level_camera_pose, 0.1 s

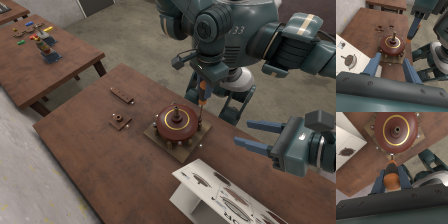R 86 377 337, 1 100 0, -45 1 89, 29. L 162 351 171, -64 54 55, 68 7 73, 54. Base. Camera 623, -7 82 57, 100 8 0
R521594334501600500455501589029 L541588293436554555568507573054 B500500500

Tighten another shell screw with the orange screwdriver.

R521593334501600500423500563000
